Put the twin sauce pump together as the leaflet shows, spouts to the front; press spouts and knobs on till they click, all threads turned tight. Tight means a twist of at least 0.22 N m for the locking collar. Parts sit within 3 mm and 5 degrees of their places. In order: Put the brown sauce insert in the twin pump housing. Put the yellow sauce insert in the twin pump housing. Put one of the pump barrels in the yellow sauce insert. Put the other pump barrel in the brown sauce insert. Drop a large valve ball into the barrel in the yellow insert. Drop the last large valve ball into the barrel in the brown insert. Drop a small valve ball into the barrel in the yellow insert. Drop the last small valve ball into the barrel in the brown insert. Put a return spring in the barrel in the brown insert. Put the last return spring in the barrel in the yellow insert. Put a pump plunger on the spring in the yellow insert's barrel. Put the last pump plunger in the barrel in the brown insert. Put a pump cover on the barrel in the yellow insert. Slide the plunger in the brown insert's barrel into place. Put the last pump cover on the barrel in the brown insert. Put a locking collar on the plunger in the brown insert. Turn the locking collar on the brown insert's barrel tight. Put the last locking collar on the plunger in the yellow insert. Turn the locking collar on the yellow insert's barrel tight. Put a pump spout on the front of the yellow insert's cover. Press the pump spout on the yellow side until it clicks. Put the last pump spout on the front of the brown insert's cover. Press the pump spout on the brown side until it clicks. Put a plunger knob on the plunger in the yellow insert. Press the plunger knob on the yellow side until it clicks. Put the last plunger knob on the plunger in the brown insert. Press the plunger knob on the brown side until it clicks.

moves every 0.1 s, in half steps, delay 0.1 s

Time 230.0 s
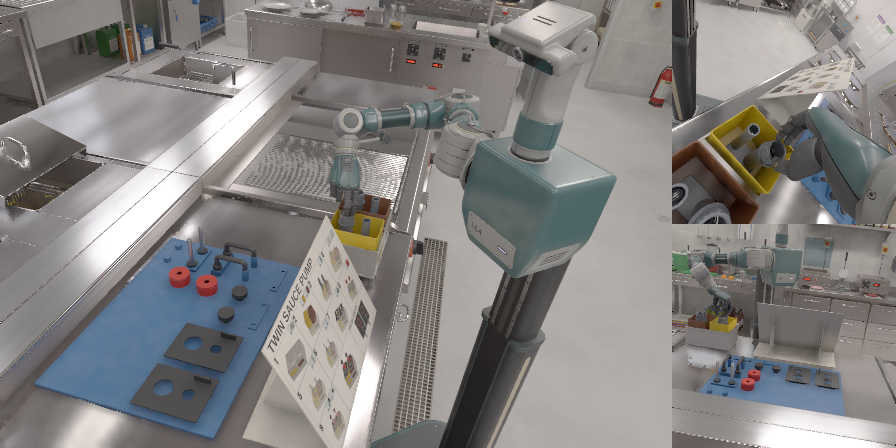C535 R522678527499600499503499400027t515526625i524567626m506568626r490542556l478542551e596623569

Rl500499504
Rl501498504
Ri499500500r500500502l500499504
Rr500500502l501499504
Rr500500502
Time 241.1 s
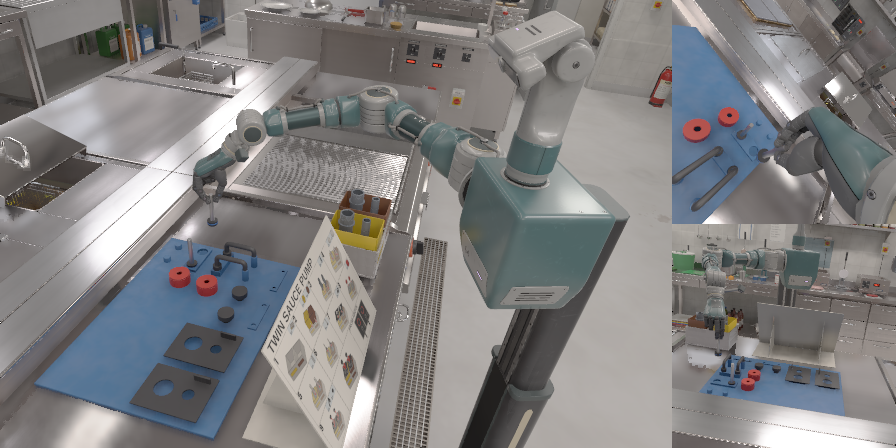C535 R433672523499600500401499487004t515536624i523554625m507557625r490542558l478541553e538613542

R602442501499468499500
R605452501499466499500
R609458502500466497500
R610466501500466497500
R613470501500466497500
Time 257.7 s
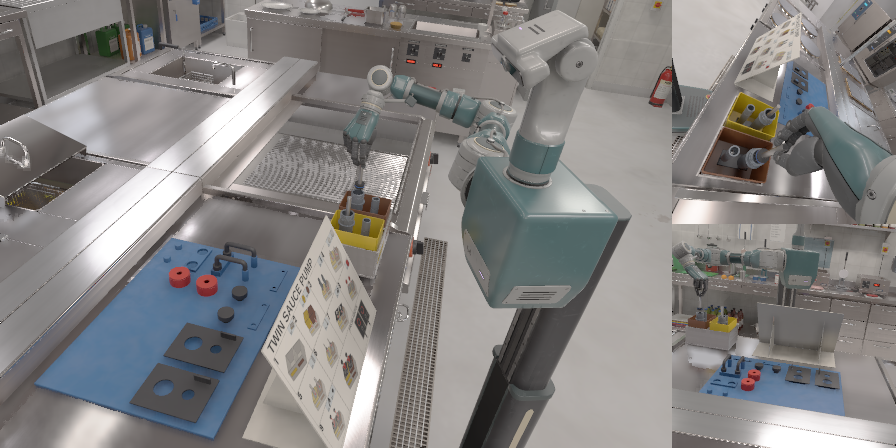C535 R531658555501600502452502412004t516536624i524556625m506553625r490542558l479541553e612619547

hold
hold
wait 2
R499500499
R497500497
Rt501507498i499496499m500498500r500500499
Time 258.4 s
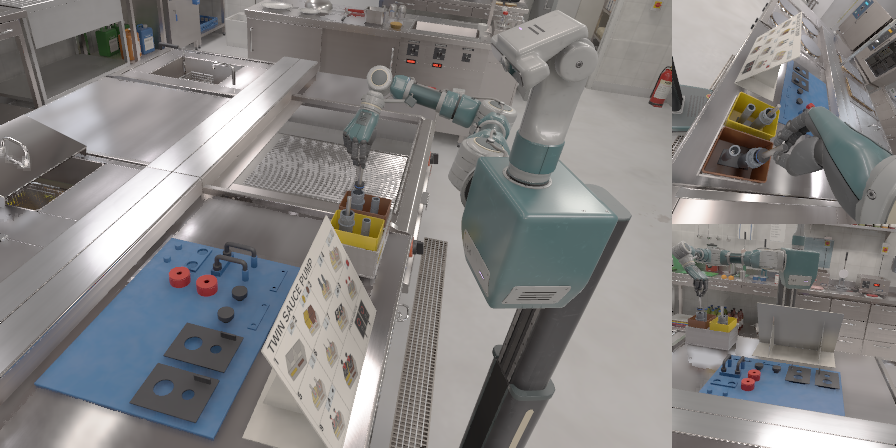C535 R530658555501600502452503412004t516536624i524556625m506553625r490542558l479541553e612619547

hold
hold
hold
R500498497496498501500t500504499m500498499r500500501
R500500500492498503500l500500501
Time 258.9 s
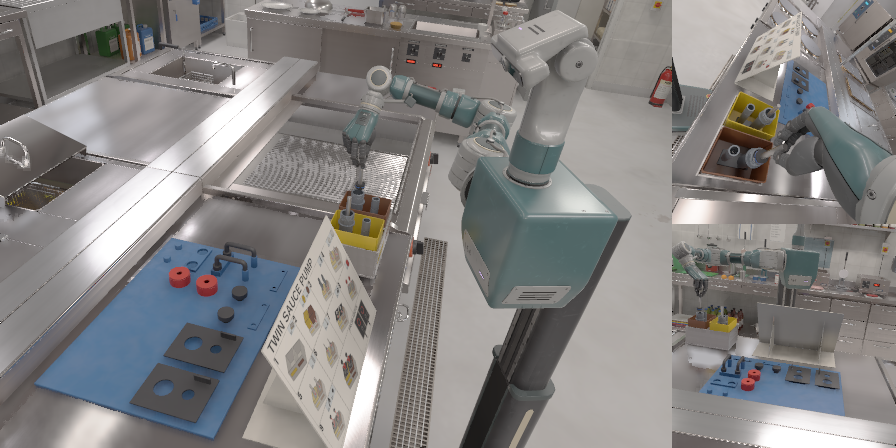C535 R530658555501600501453502412004t516536624i524556626m506554626r490542558l479541552e611619547

R500502500
R499504499r500500501
R499502496
R500502497
hold
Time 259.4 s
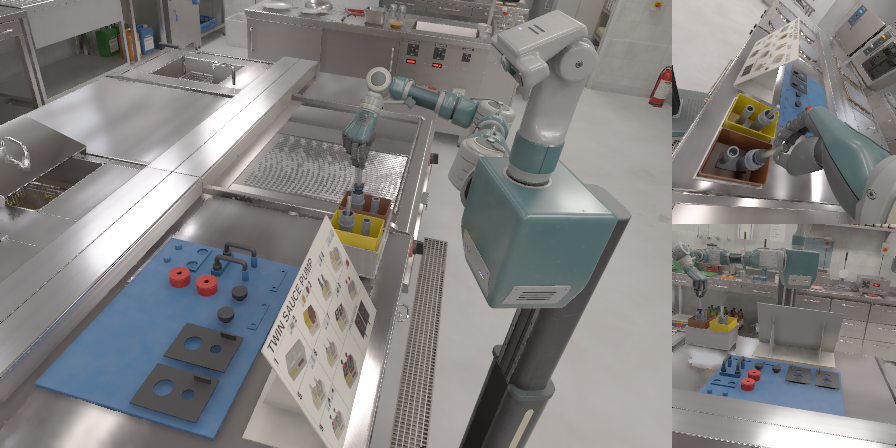C535 R530658555500600499453499412004t516536624i524555626m506554626r490542559l479541553e611620547

hold
hold
R501500496500500503500
R501502496500500506500
R503508497
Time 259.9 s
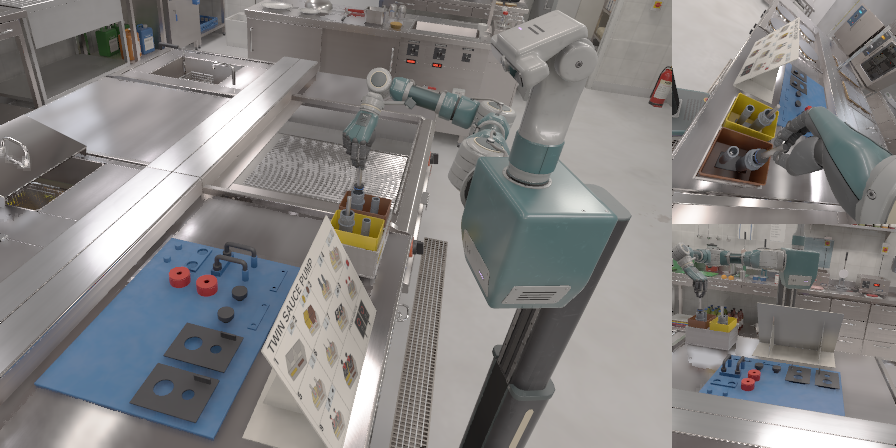C535 R530659555499600499453498412004t516536624i524555626m506554626r490542559l479541553e611620547

R503512497
R500514497
R500514497
R500516497
R500520497
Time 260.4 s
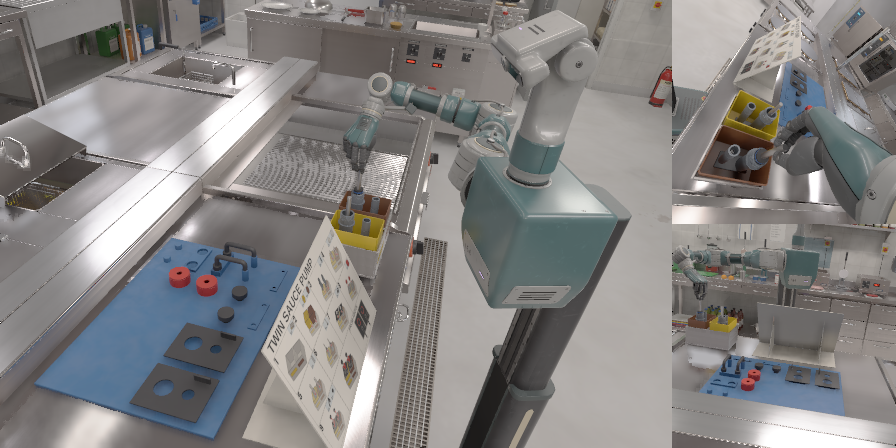C535 R530662555497600498453497412004t516536624i524555626m506554626r490542559l479541553e612620546

R500528497
R501536499t501506498
R501538499t501507498
R501532499r499500499
R501524499i498495498l500500499
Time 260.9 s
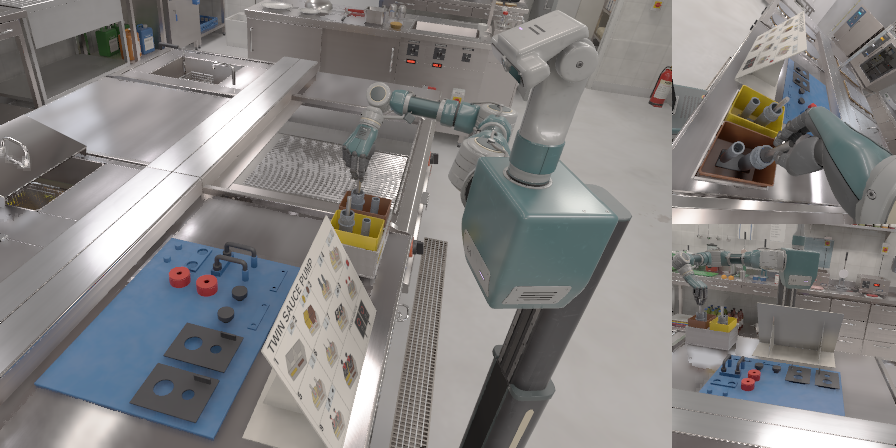C535 R530669555497600498453497412003t516536624i524555626m506553626r490542559l479541553e613621546

R501518499
R499512499r500501499
R499508499
hold
hold
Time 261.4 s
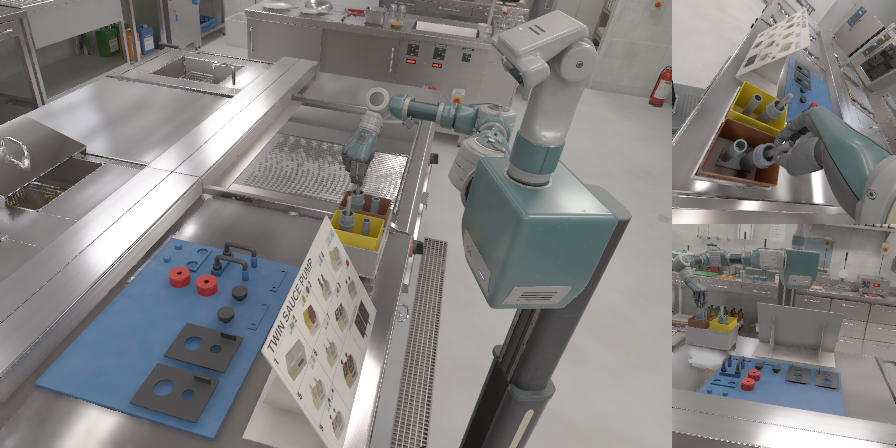C535 R530672555497600498453497412003t516536624i524556625m506553626r490543558l478541553e613621546

hold
Rt500503499i500498499
Rt500501500i500499500m500499500
Rt500499500i500501500m500501500
Rt500498500i499502500m500502500
Rt500498500i499502500m500503500
Rt500497500i500503500m500504500
Rt500494500i500507500m500512500r500500502l500500502
Rt500496500m500510500r500500503
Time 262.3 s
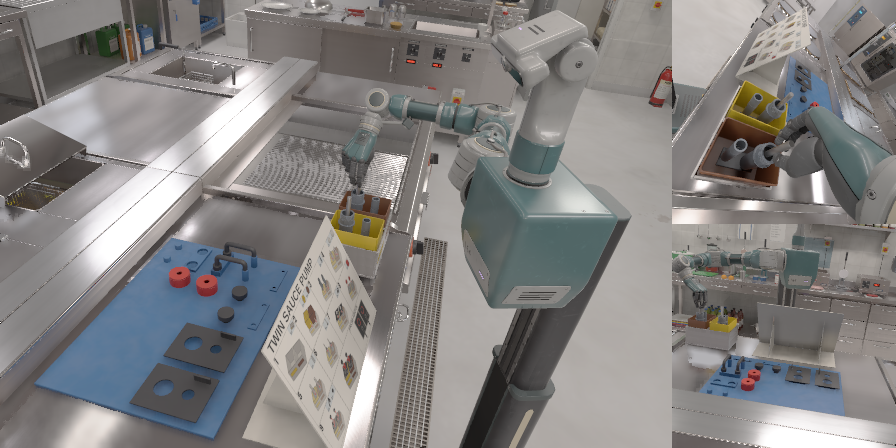C535 R530673555498600498453497412011t515533624i523560626m506557625r490543558l478541553e613621546

Ri500504500m500506500r500498505l501499505
R500500497r500499504
Rm500499500l501499504
Rr500500502l500500502
hold
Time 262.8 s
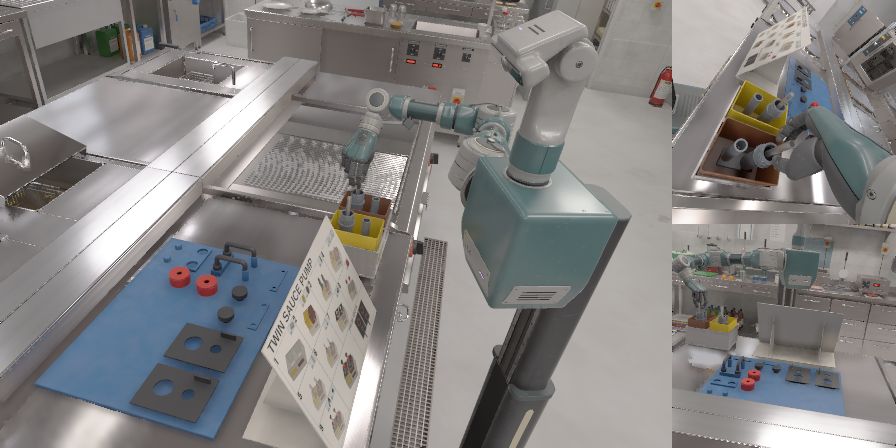C535 R530673555498600498453497412020t515529624i523565626m506564625r490541564l478539559e613621546

Rl500500501
Rr500499501
R500486497
R500466497r500499501
R484452485t500502500i500498500m500499500
R453452465500498500500t500506499i500496499m500497499r500500498l500500498e463496515
R424462446500496500500t500501500i500498500m500499500r500500501l501500500e444496521
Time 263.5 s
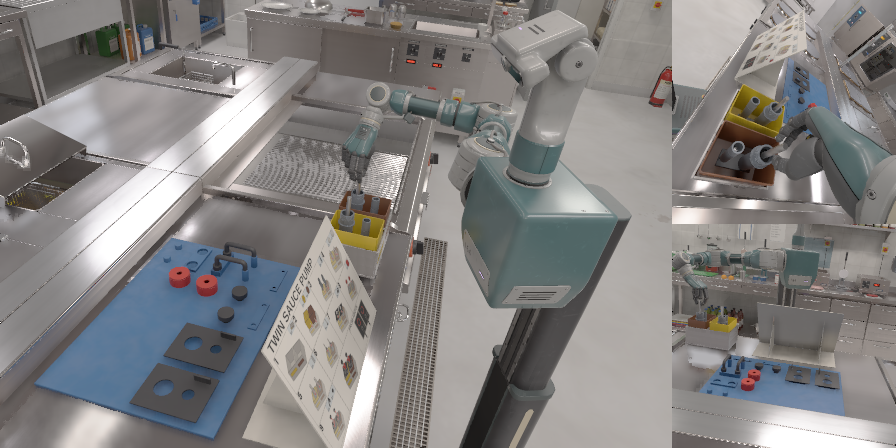C535 R529667555497600499453498412020t515530624i523564626m506564625r490540566l478539560e612620546

R407474435500496500500i500501500r500500501e427492524
R405486428500496500500i500501500l500500501e427488521
R410494424500494500500i500501500
R415498421500494500500
R417500416500494500500
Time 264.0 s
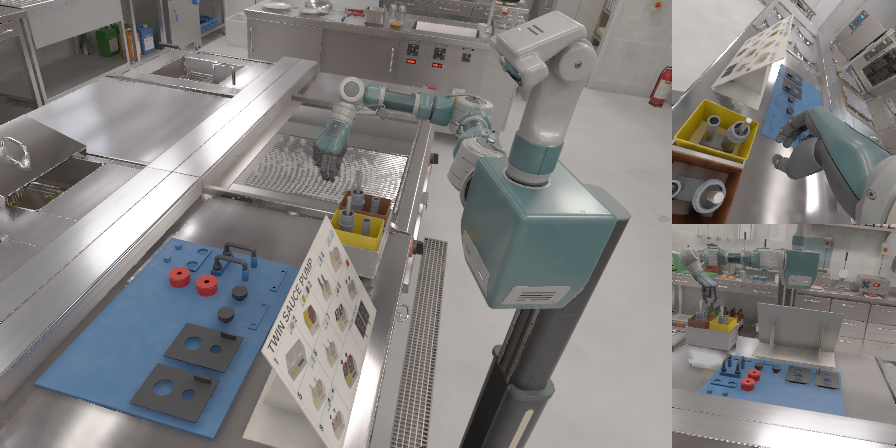C535 R508661539498600499456498410017t515531624i523563625m506563625r490540566l478539560e596618552

R419502414500494500500
R422504414
R428506411501496501500
R431510408501494501500
R436512405500494500500
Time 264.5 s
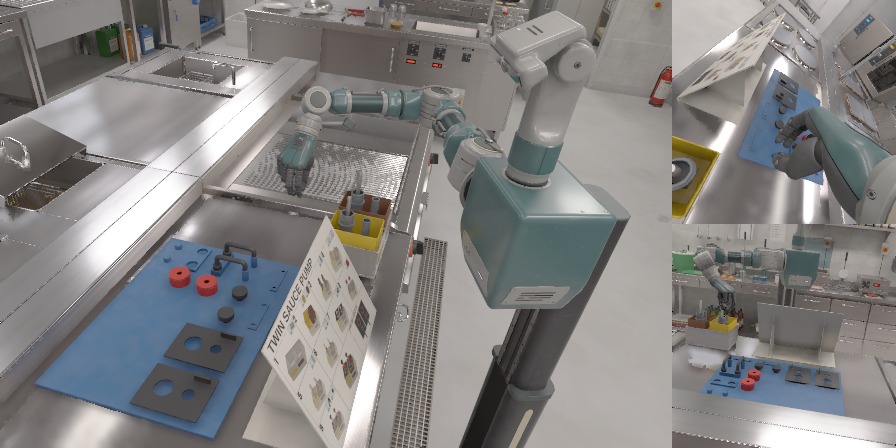C535 R487662518499600499461499408018t515531624i523563625m506563625r490540566l478539560e574614553

R438514403500496500500
R443516400500496500500
R447518399500494503500e415490470
R452524398500494503500e417488467
R455526397500496500500
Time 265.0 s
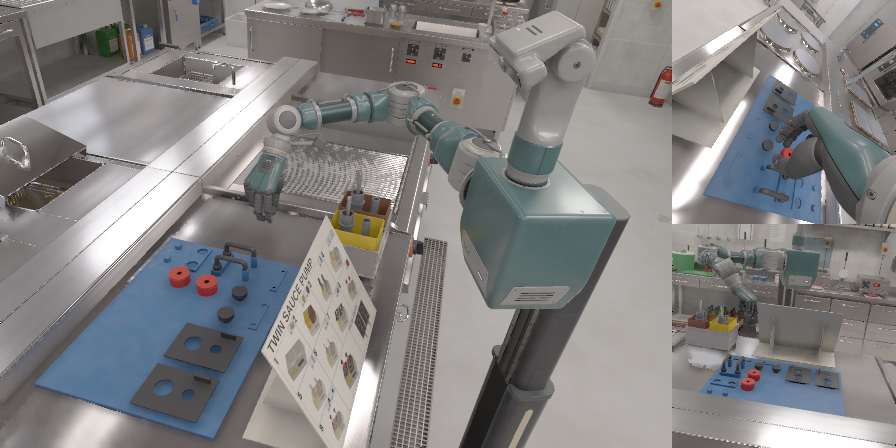C535 R471666494500600499465499406018t515531624i523563625m506563625r490540566l478539560e551611548

R460532397500496500500
R464536396500494500500
R469542397
R472548400500496500500e428512445
R477558403500496503500e433516443
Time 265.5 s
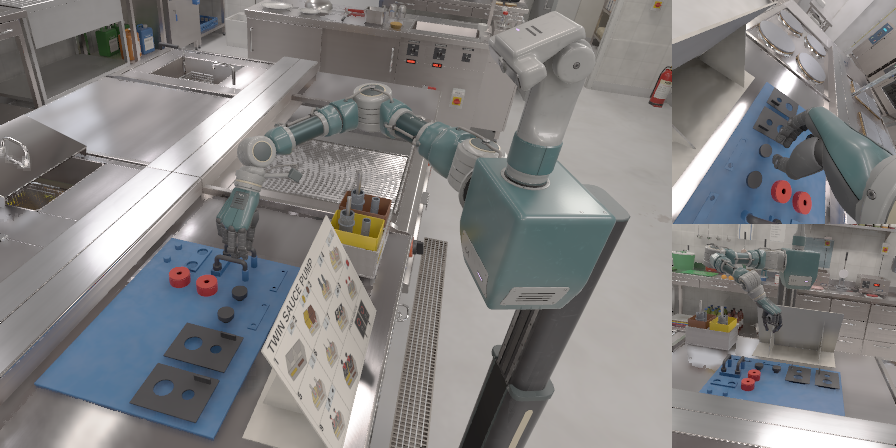C535 R460675468501600500470500405018t515531624i523563625m506563625r490540566l478539560e530612536

R480568408500496503500e435522440
R487578421500496500500
R491584438
R496580455499498501500
R500570475
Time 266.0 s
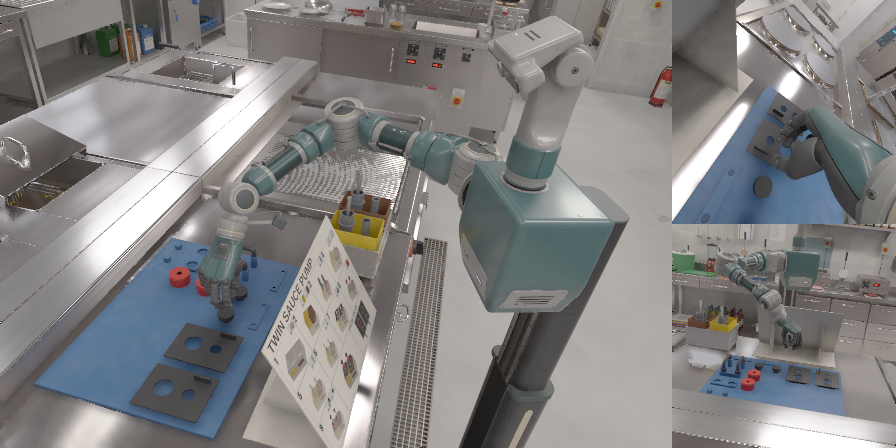C535 R454693447501600500473500404018t515531624i523563625m506563625r490540566l478539560e514618522

R503546489
R503522497
R503506497
hold
hold
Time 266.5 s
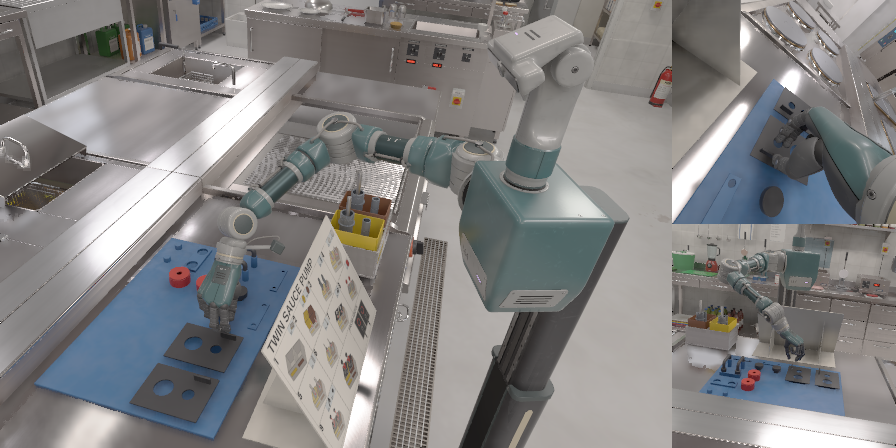C535 R454704444500600499473500404018t515531624i523563625m506563625r490540566l478539560e512624518

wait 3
R504498499
R506498500
hold
hold
R503498497
R503500497
R501514499501500501500
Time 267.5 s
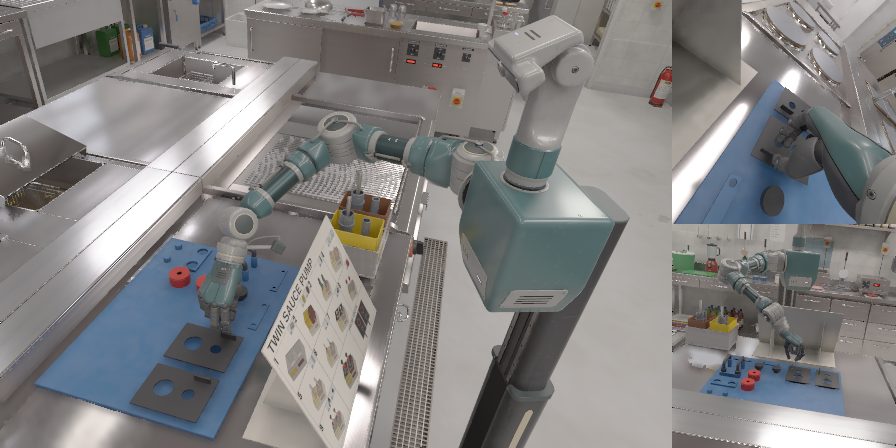C535 R454704444500600499473500404018t515531624i523563625m506563625r490540566l478539560e513624519

R500528500
R501536499
R501534499501500501500
R503528497
R504522499
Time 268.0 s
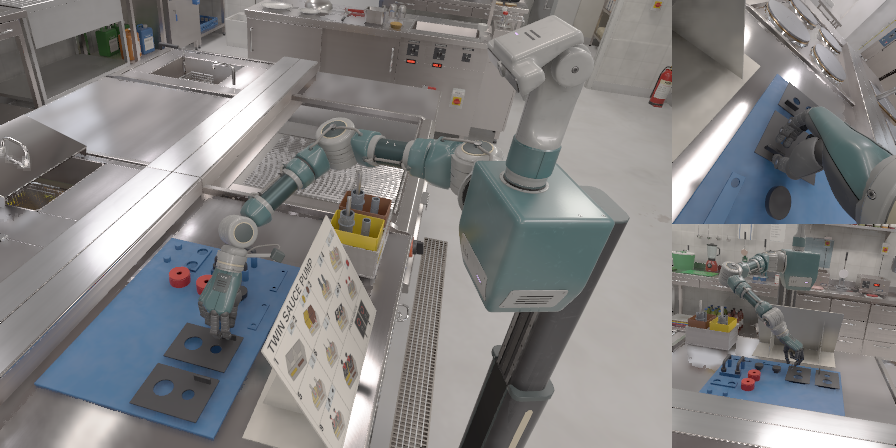C535 R453710444500600500473500404018t515531624i523563625m506563625r490540566l478539560e512628517

R503510497
hold
hold
Rt500502500i500497500m500497500
Rt500504500i500495500m500495500
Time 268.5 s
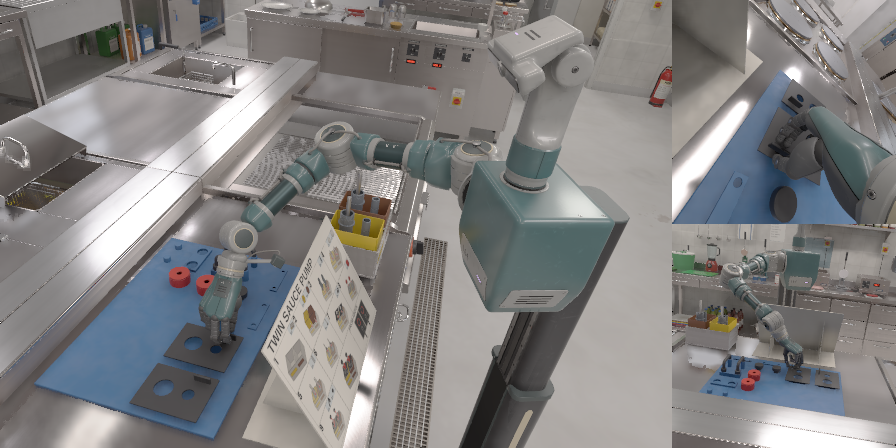C535 R453713444499600501473500404017t515531624i523563625m506563625r490540566l478539560e512630516

Rt500504500i500495500m500495500
Rt500504500i500495500m500495500
Rt500504500i500495500m500495500
Rt500504500i500494500m500495500
Rt500504500i500494500m500500499
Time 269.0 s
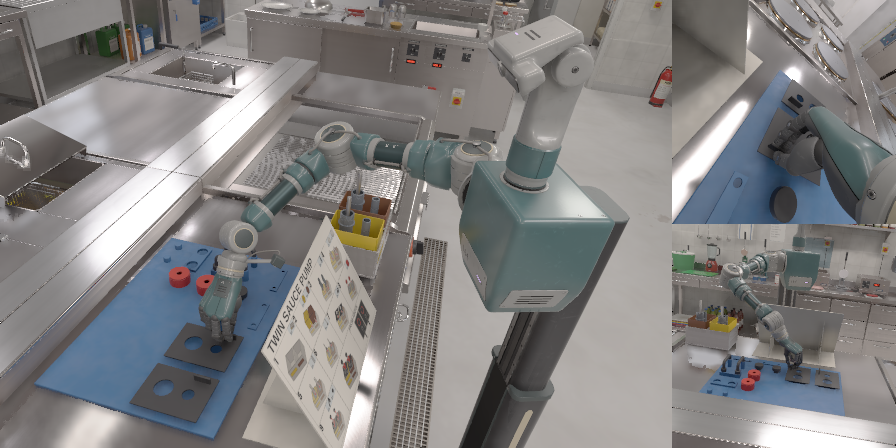C535 R453713444499600501473500404004t515536624i524556626m506555626r490540566l478539560e512630516

Rt500509497i499495498m500495497
Rt503529486i497486493m499486492r500500497l501500498
Rt507544471i494478487m498478487
Rt508547466i493475485m497476485r500500497l501500497
Rt508547466i492474485m496475484r500500497
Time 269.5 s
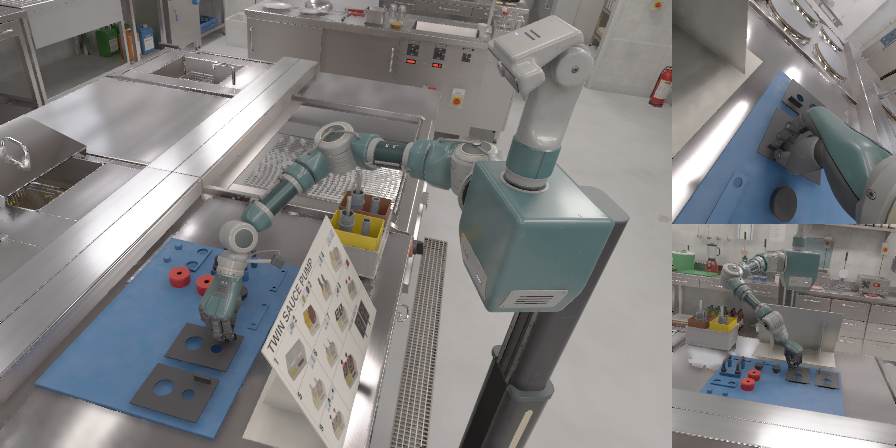C535 R453713444499600501473500404000t515540623i525553625m507553624r490540564l479539558e512630516

Rr500500497l501500498
R501500499r500500497l501500498
Rr500500497l500500498
R501496499
R501478499r500501497l500500498
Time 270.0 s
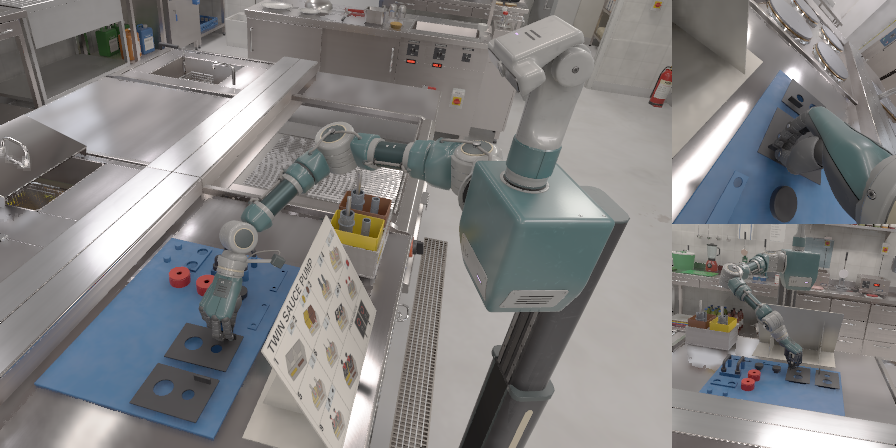C535 R454713444499600500473500404000t515540623i524553625m506553624r490540560l479539554e512630516

R503454500e500472508
R501424504e504458515
R502404513t509546467r499501499l500501499e512450525
R501396531e522454535
R504402551e532464542
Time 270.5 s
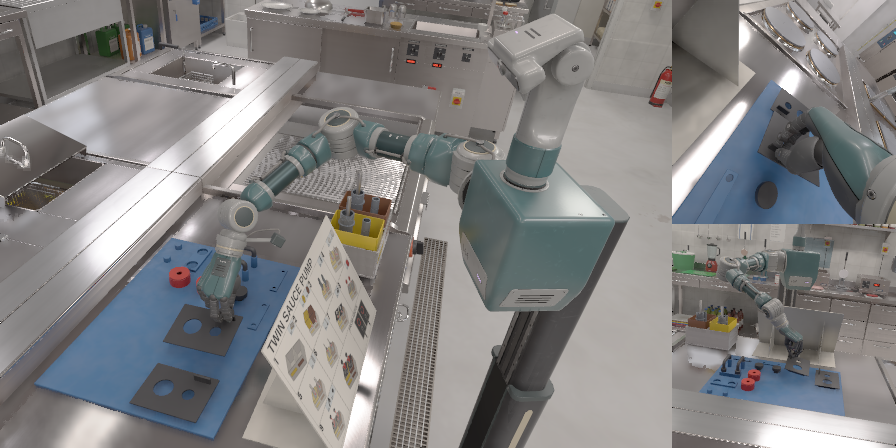C535 R454695447499600501473500404000t515541623i524553625m506554625r490541557l478540552e515620522

R503408569i493473484m497474482r500502499l500501499e539466546
R507422579499500499500e543472547
R510432588
R511436592
R517444594500500500500
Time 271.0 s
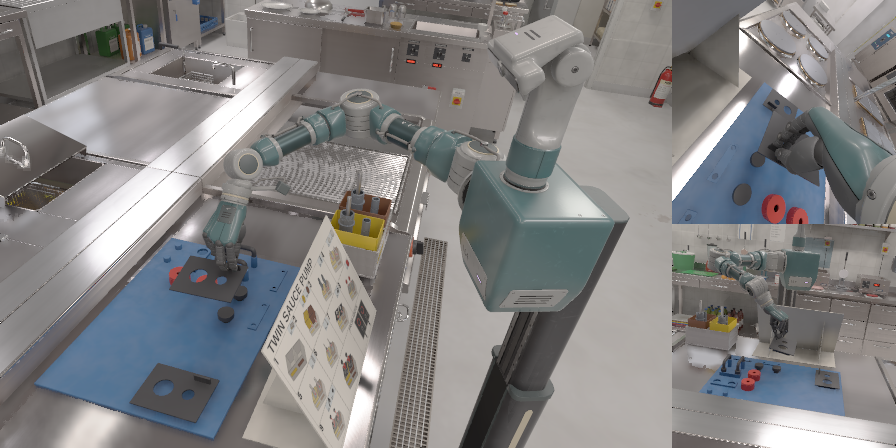C535 R455677466499600500473499404000t515541623i524553625m507554625r490543556l478541551e524614532

R521448599499502501500
R530454599
R536458598e563490536
R544464595499500499500
R550466593497502500500
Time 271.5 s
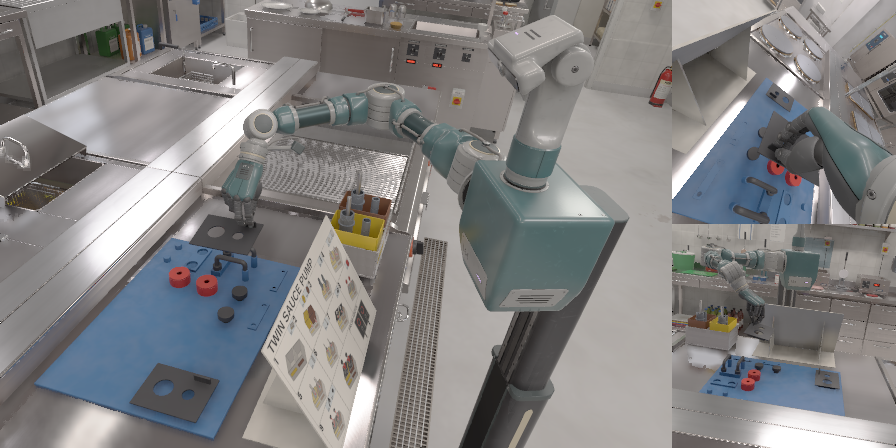C535 R461665491498600498472498404000t515541623i524553625m507554625r490543556l478541551e540612543

R559470591
R568472588
R578476581499500499500
R583478572
R592482564497502500500t509545468m497473481l500501500
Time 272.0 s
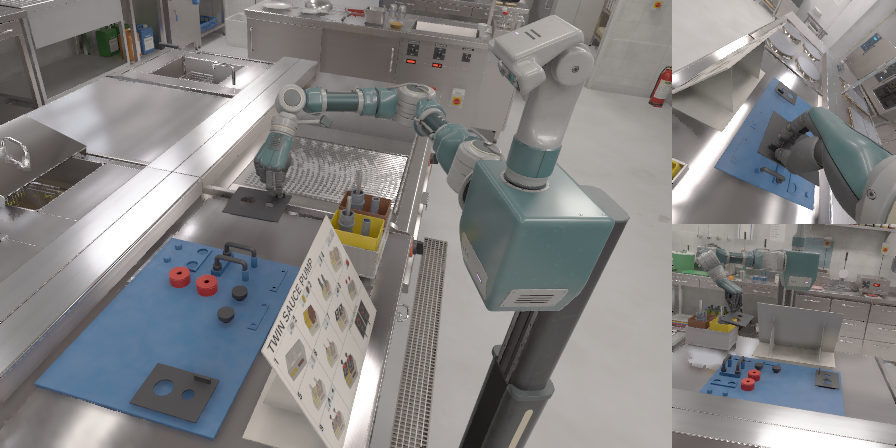C535 R478659514498600496471496404000t515541623i524553625m507554625r490543556l478541551e560613551

R599486556
R604490548
R605492541e600526497
R608494532497500500500e603530491
R611498527e607526484
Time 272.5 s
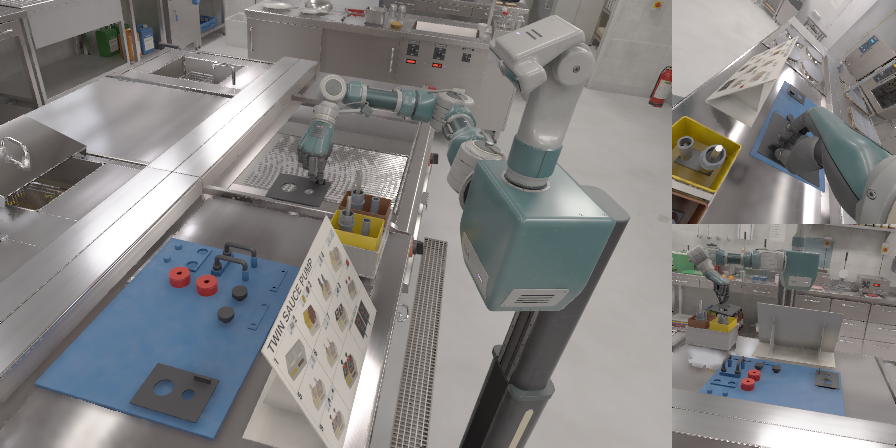C535 R503656527498600495470495405000t515541623i524553625m506554625r490543556l478542551e585617553

R615502519e609518477
R613504512499502499500e604522470
R609508508
R601512505
R579518502499500499500
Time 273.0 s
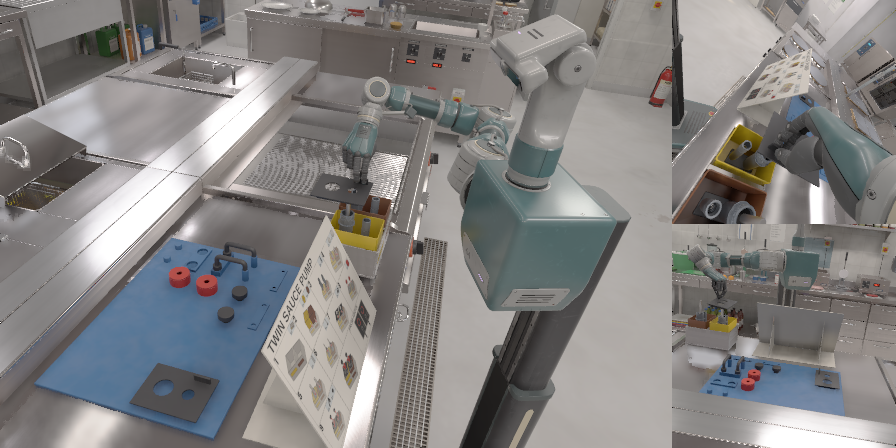C535 R531658531497600493469493405000t515541623i524553625m506554625r490543556l478542551e612623546

R555520498
R528514497
hold
hold
R497500497
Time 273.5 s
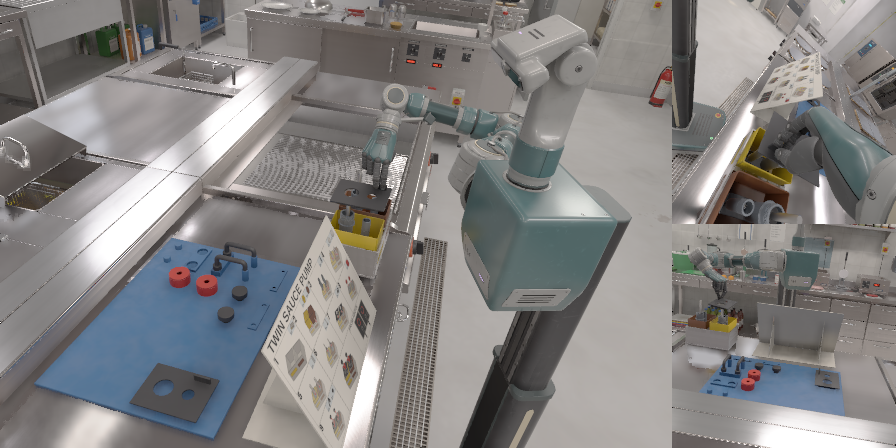C535 R542661531497600493469492405000t515541623i524553625m506554625r490543556l478542551e624625540

R500500497
hold
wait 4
R497500497
R496500496
hold
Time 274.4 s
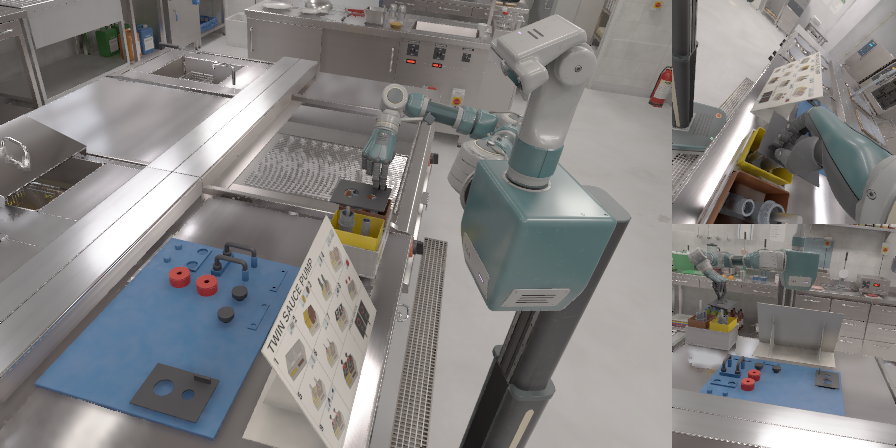C535 R541661531498600493469492405000t515541623i524553625m506554625r490543556l478542551e624625541

hold
hold
R496506490503496506500t510544469i493472483m497473480
R493516482506492508500
R496534485
R498544493503498503500
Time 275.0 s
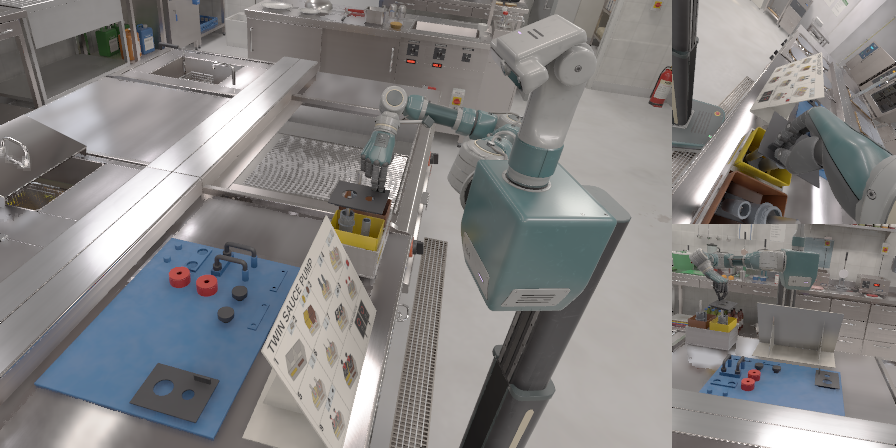C535 R540663530495600494472493404000t516540623i523553625m506553625r490543556l478542551e624625540

R499544499e503512497
R499536499e499512499
R500526497
R500516497
R500508497
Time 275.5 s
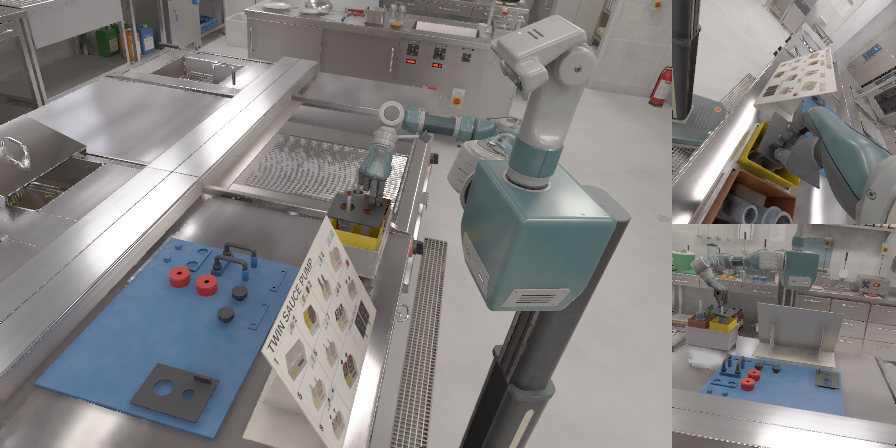C535 R540672529494600495473494404000t516540623i523553625m507553625r490543556l478542551e624627540

hold
R500502497
hold
hold
hold
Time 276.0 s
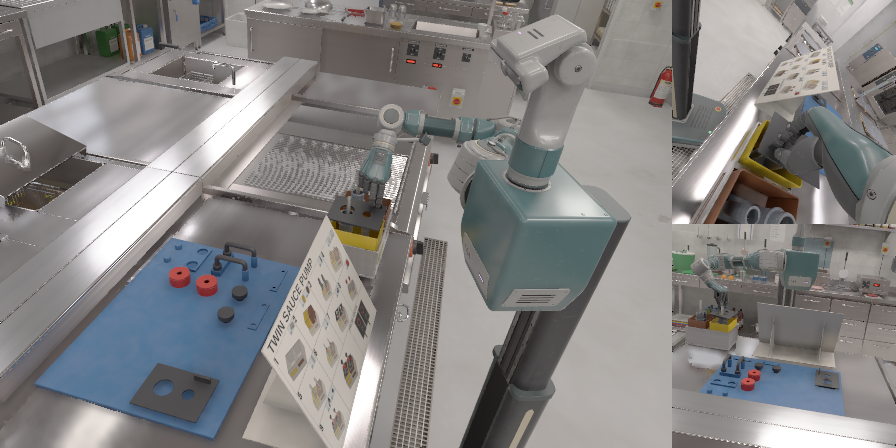C535 R540674529494600496473494404000t516540623i523553625m507553625r490543556l478542551e624627540

R499498499499496499500
R499498499500494497500
hold
R500500497
hold
hold
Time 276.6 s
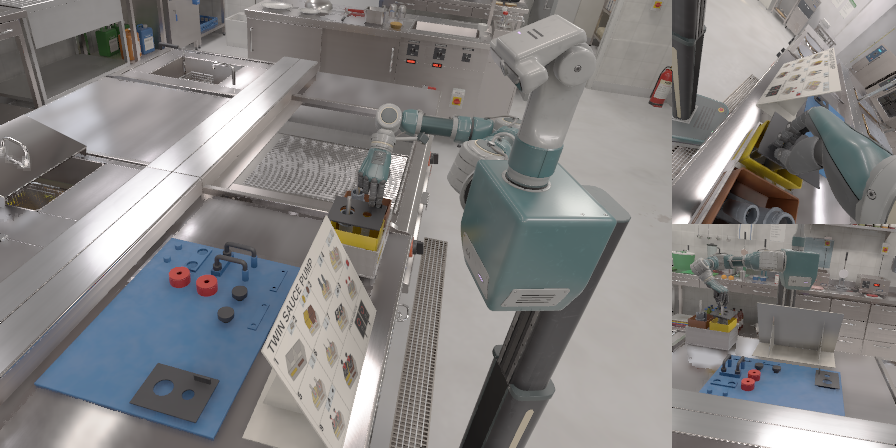C535 R540674529495600495475494403000t516540623i523553625m507553625r490543556l478542551e623627541

R500500497
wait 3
R500502497
R499504496t508544470m497473480
R499506496
R499506499
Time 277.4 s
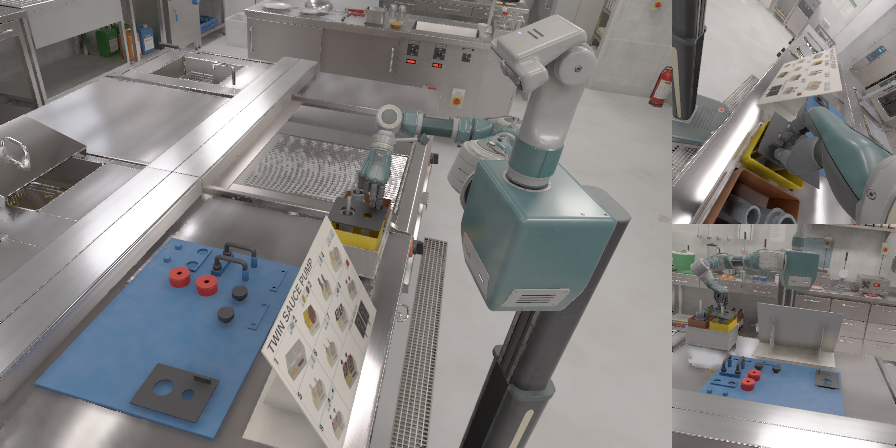C535 R540675529495600495475494403000t516540623i523553625m506553625r490543556l478542551e623627540

hold
R500500503
hold
R500500503
R501502501
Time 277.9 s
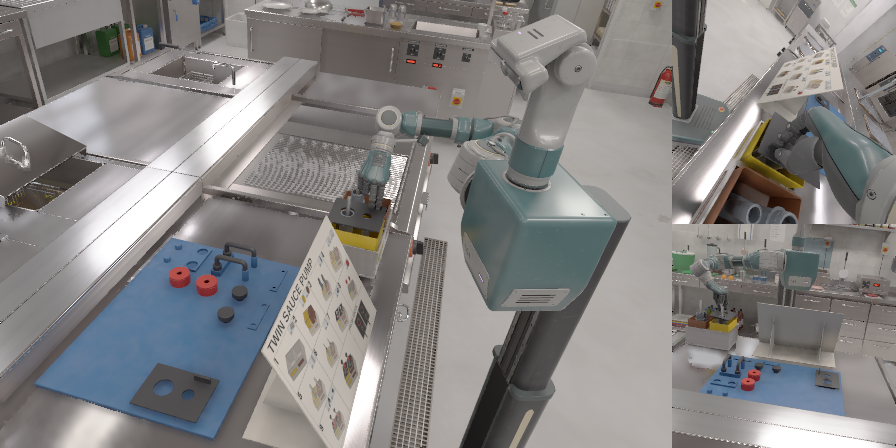C535 R540676530495600495475494403000t515540623i523553625m506553625r490543556l478542551e623627540

R501504499
R500506497
R500508497
R500510497497500500500
R500510497496500501500
